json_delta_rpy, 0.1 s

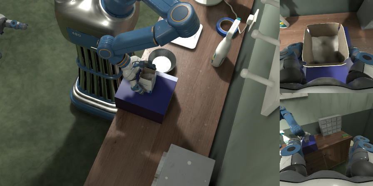R 453 -129 1184, 33 94 -7, 92 -34 -20, 115, tips 0 -72 116, 15 70 117, -15 70 117. L 325 366 994, 1 75 -66, 100 -1 0, 91, tips 0 58 116, 15 -56 118, -15 -56 117. Camera 886 531 2117, -40 -13 -91, -36 93 2

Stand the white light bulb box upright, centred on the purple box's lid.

{"left": {"position": {"x": -0.2, "y": -3.6, "z": 9.9}, "grip": 0.80}}
